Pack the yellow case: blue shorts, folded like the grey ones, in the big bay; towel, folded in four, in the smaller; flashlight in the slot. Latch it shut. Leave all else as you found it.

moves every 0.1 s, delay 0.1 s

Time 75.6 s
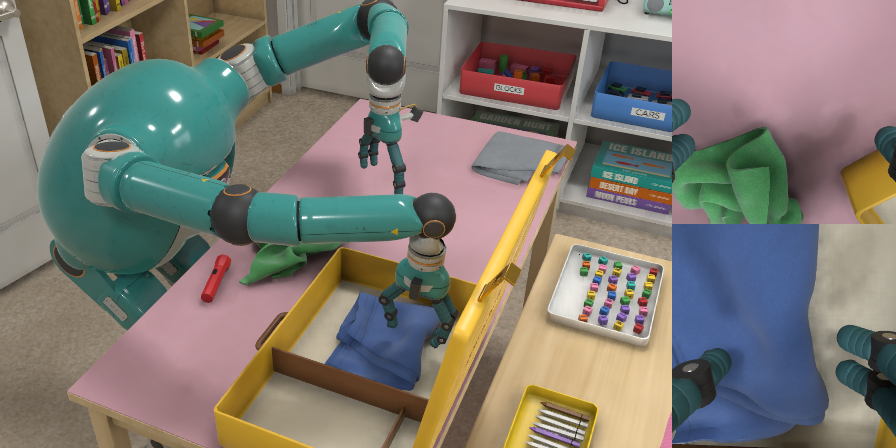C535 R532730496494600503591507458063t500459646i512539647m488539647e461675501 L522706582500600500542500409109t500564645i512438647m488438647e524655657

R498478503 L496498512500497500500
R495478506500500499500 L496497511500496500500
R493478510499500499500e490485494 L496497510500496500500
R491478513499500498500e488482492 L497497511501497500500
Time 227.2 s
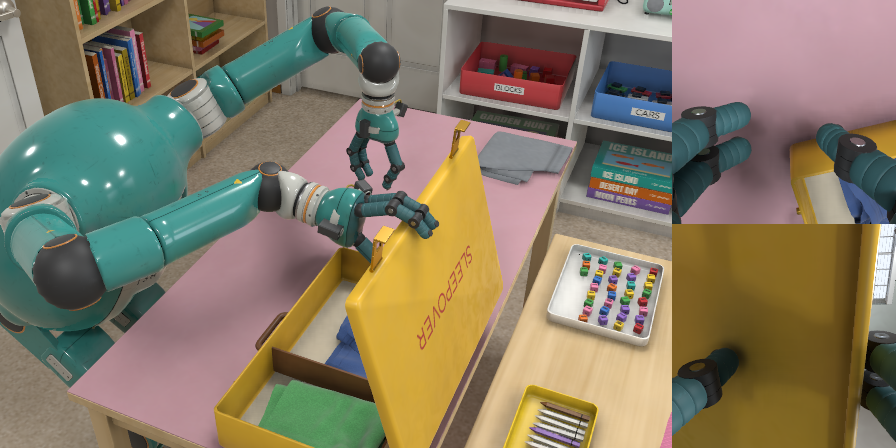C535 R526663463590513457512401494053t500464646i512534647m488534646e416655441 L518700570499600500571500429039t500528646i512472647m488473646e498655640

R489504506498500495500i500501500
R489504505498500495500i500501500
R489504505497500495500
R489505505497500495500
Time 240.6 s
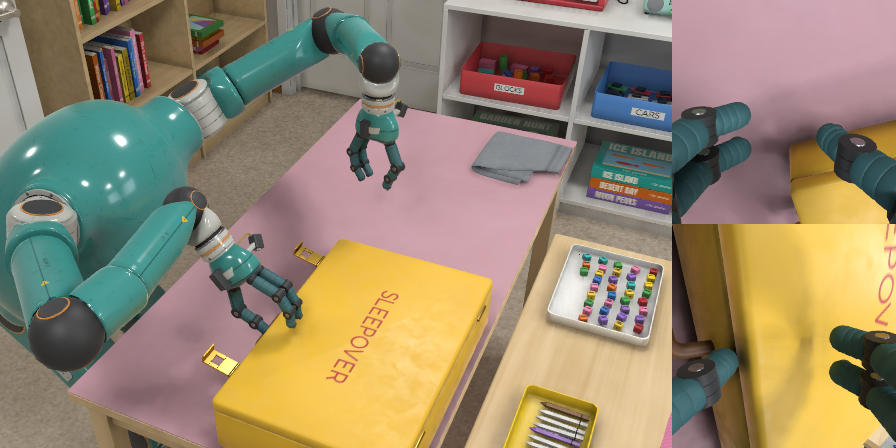C535 R474718487558577473569436467054t500464645i512535647m488535647e413676433 L518700570499600500571500429039t500528646i512472647m488473646e498655640

Re505517500
R500502500500500500500e504519500
Re505523501
R499501500e505521502
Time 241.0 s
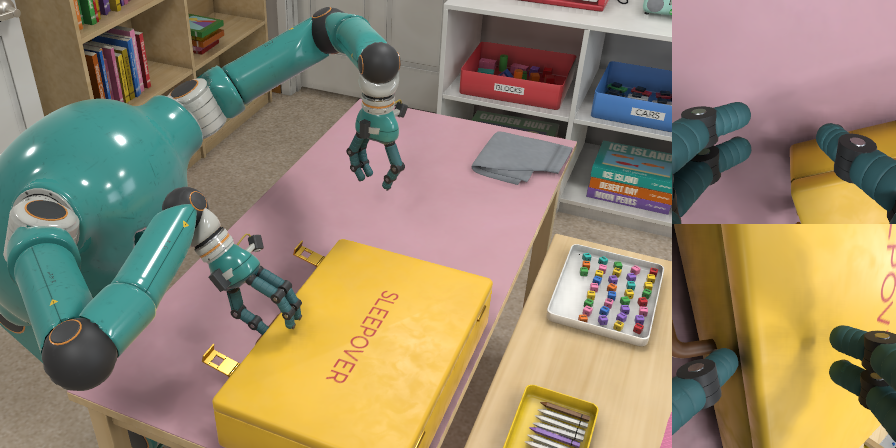C535 R474718487558577472569436467054t500464645i512535647m488535647e415683433 L518700570499600500571500429039t500528646i512472647m488473646e498655640

Re504517502
R500501501e506518504
R500501501e506521504
Re506523505
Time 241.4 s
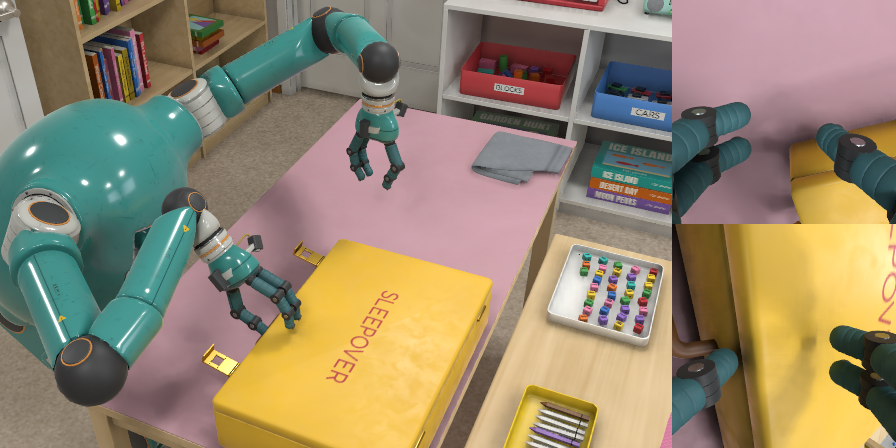C535 R474719487558577472569436467054t500464645i512535647m488535647e417693435 L518700570499600500571500429039t500528646i512472647m488473646e498655640

R499501501e506522506
Re505517505
hold
R500501500
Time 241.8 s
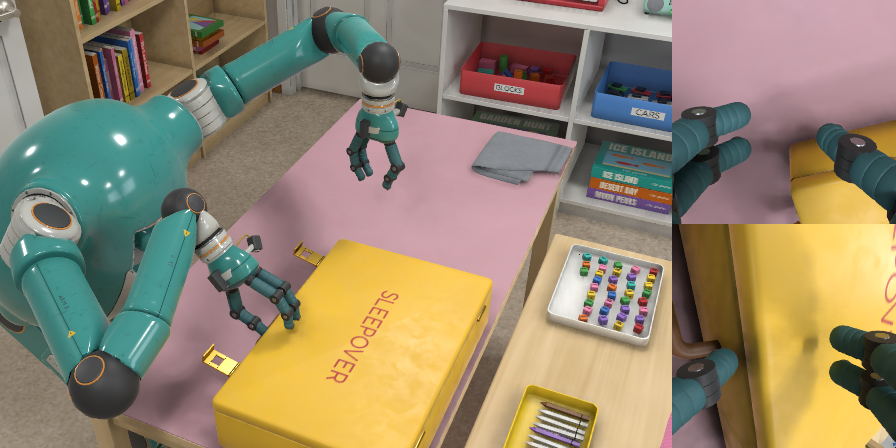C535 R474719487558577473569436467054t500464645i512535647m488535647e419700436 L518700570499600500571500429039t500528646i512472647m488473646e498655640

hold
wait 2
R499497500500500501500t500496500i500505500m500504500 L497499494499499498500t500504500i500496500m500496500
R499494500t500487500i500513500m500513500 L493499489497497496500t500513500i500488500m500488500
R499492499501500501500e498488497 L490498485496497495500t500520500i500480500m500480500
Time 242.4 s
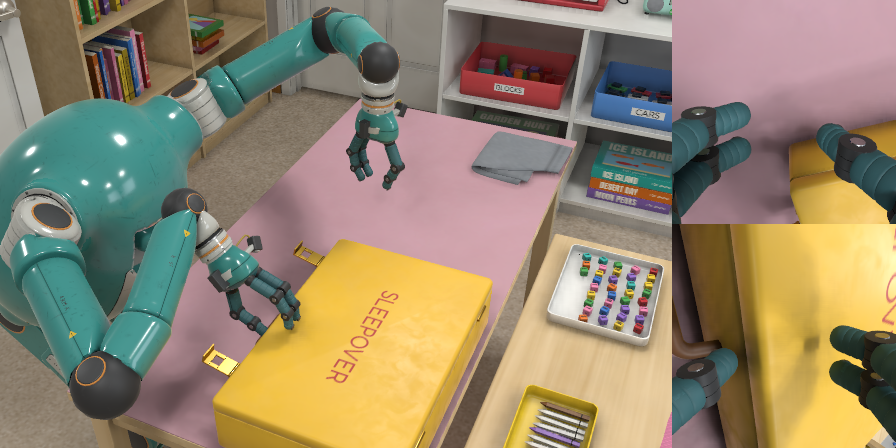C535 R474718487558577472569436467059t500461645i512537647m488537647e420699437 L518700568501600499572498430043t500530646i512471647m488471646e498654640

R499492497501500501500t500492500e495482496 L490498483496496495500
R499491496501500502500e494484494 L489498481496496494500
R499491495e494486496 L488499481496496494500
R499490494501500502500e492485495 L487499480495495493500
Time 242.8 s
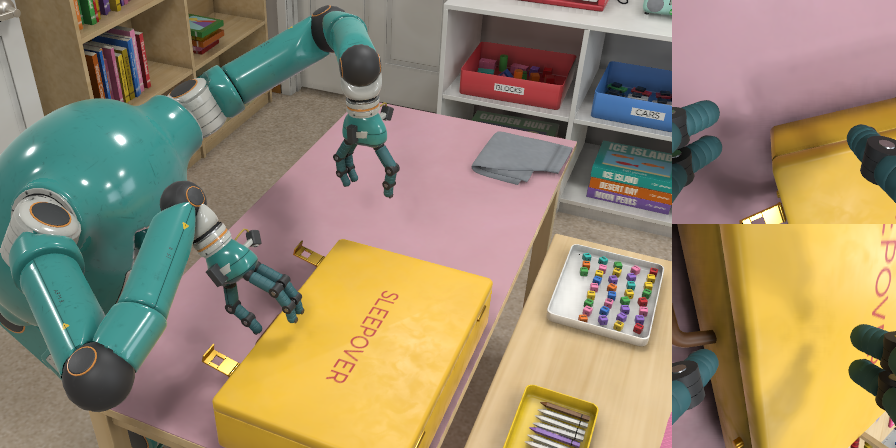C535 R473715486556579473571438466079t500451645i512547647m488548647e417693435 L513699560510599493575488435078t500548646i512453647m488453646e498652637

R498489493501500502500e490484494 L486499478495495493500
R498490491501500502500e488485494 L486499478495495493500
R498490490501500502500e487486494 L486500477495495493500
R497490489501500502500e482482492 L486500478494495493500
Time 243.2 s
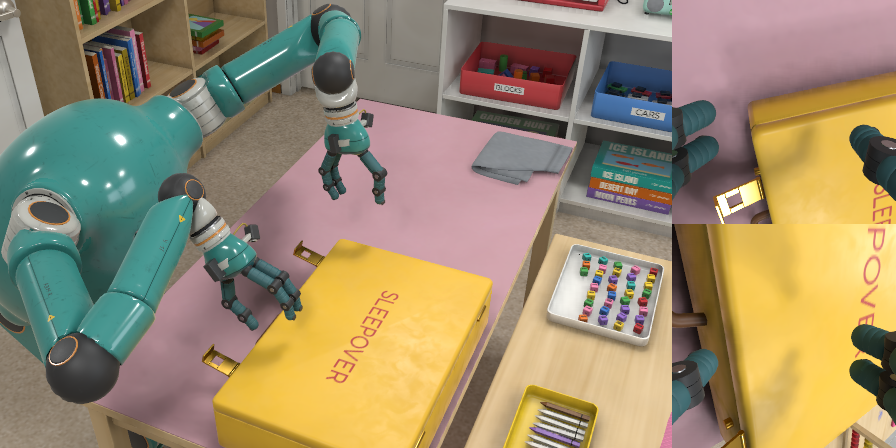C535 R473711483554580474572440465079t500451645i512547647m488548647e414688433 L508699552520597488578477441079t500549646i512452647m488452646e499651633

R496491487501500502500e478480492 L487501478494495493500
R494491484501500502500e473478492 L487501478495495493500
R492491481501500502500 L486501478495495493500
R490492479501500502500 L487502479495495493500
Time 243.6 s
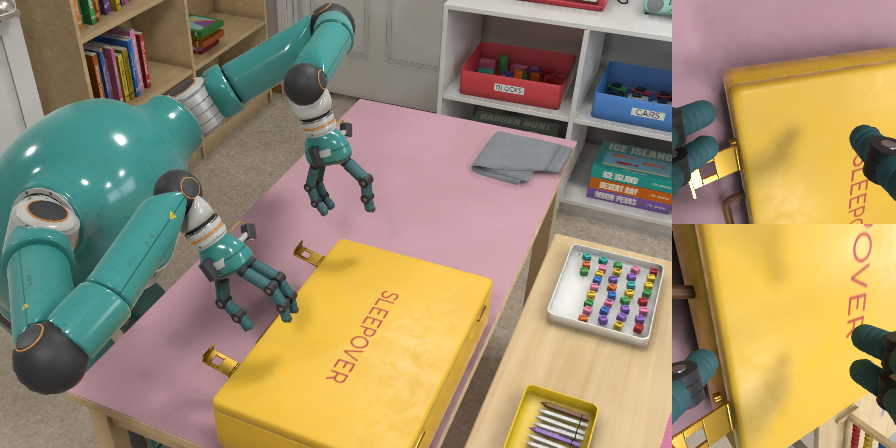C535 R471707478552582475574443465079t500451645i512547647m488548647e405679430 L503699542531593482579464449079t500549646i512452647m488452646e499648626

R490492478501500502500 L488502480495495493500
R490493478501500502500 L489503481496496494500
R490494479 L489502482496496495500e497492478
R490495480500500501500 L490502484496497495500
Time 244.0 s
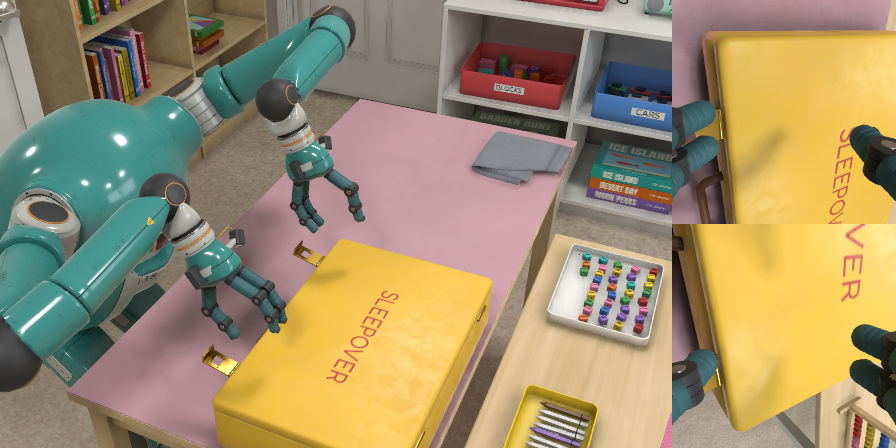C535 R466703467549584476576446464079t500451645i512547647m488548647e389675427 L498700533542588479578452459079t500549646i512452647m488452646e499644614

R491495482500500502500 L492502487497497495500
R495497489 L495502492
hold
hold
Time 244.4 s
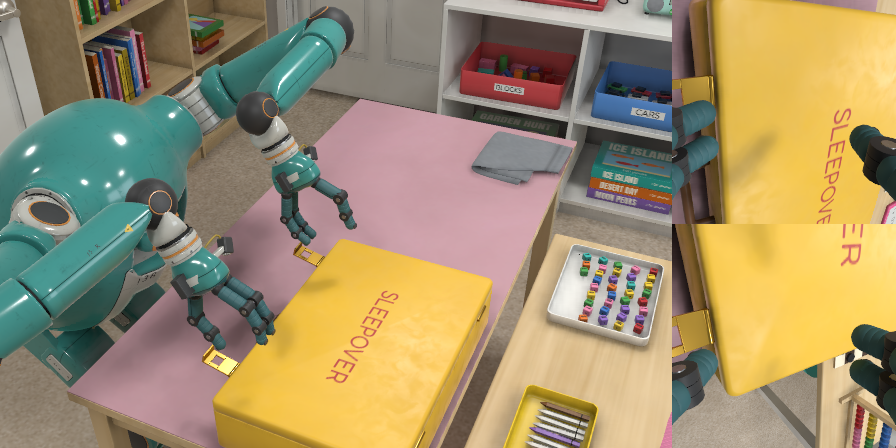C535 R463702461548585477577447464079t500451645i512547647m488548647e382672426 L495700528548585477576447463079t500549646i512452647m488452646e498643608

hold
hold
R500502500 L500501501
R500504500 L501503501
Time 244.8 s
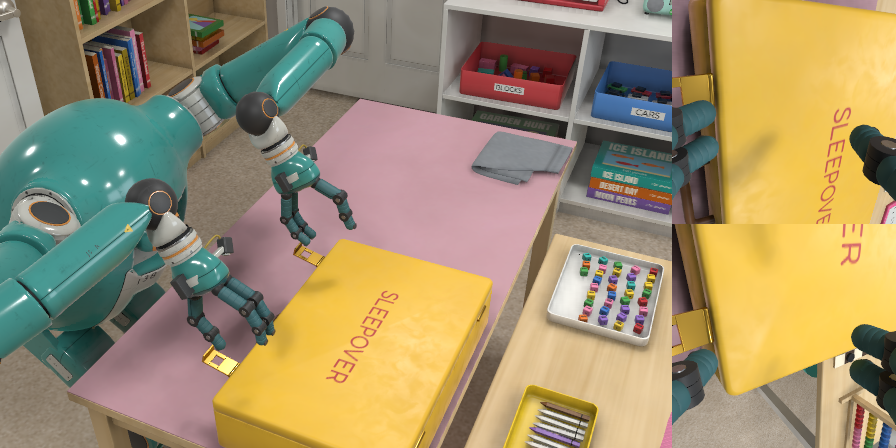C535 R463702461548585477577447464079t500451645i512547647m488548647e382673426 L495700528548585477576447463079t500549646i512452647m488452646e498643609

R500505500 L501504501
R500505500501500500500 L501504501
R500505500 L501504501
R500505500 L501505501
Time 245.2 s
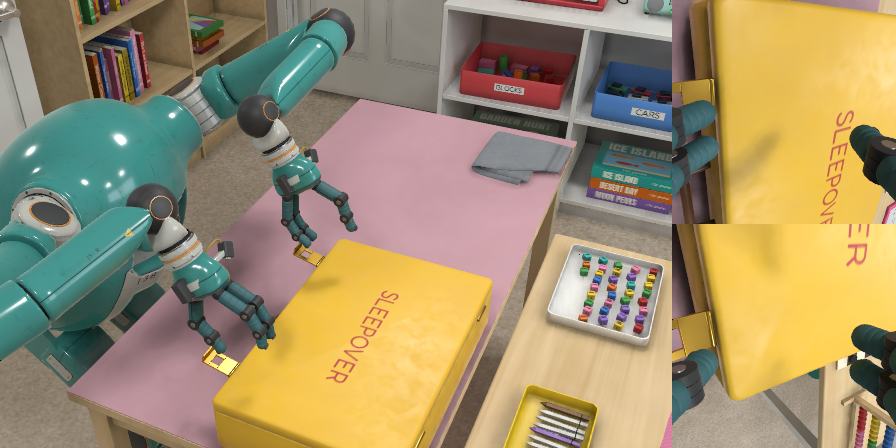C535 R463704461548585477577447463079t500451645i512547647m488548647e382673426 L495702528548585477576447463079t500549646i512452647m488452646e498644609

R500505500 L500505501
R500505500 L500505502
R500506500 L501505502
R500506501 L501506501
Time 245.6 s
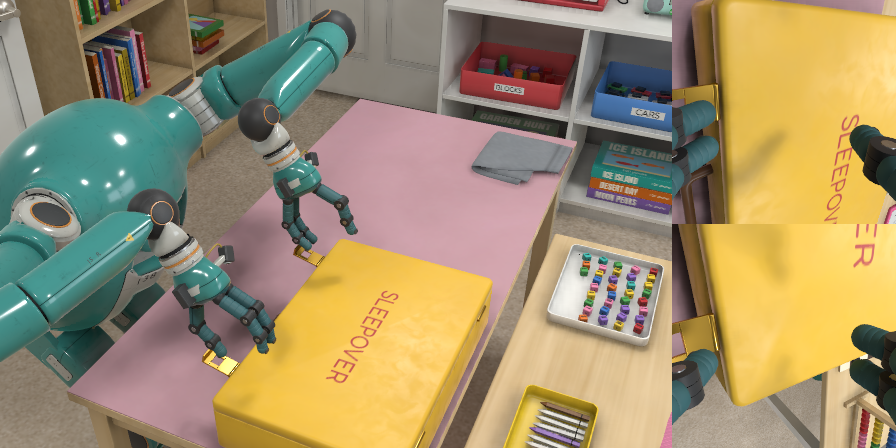C535 R463706461548585477577447463079t500451645i512547647m488548647e381673426 L495704529548585477576447463079t500549646i512452647m488452646e499645609

R500506501 L500506501
R500506500 L500506501
R500506500 L500505501
R500506501 L500505501
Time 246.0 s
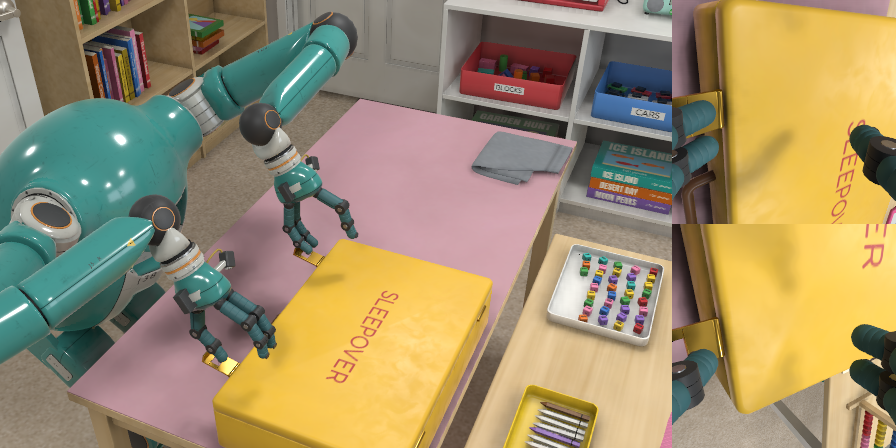C535 R463709462548585477577447463079t500451645i512547647m488548647e381674426 L496707529548585477576447463079t500549646i512452647m488452646e500646609

R500506501 L500506501
R499506501 L500506501
R498505501 L499505501
R497504501 L497504502
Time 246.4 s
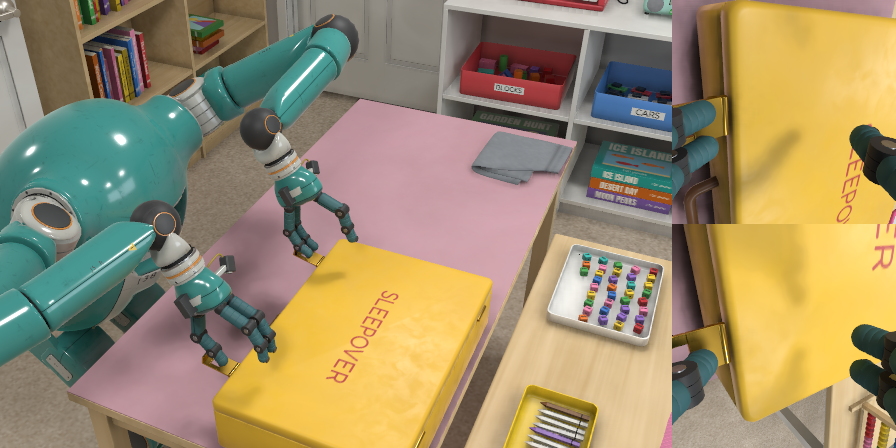C535 R463711462548585477577447463079t500451645i512547647m488548647e380675426 L496709530548585477576447463079t500549646i512452647m488452646e500647609

R497505501 L497505502
R498505501 L497505501
R498506501 L498505500
R499506501 L499505500
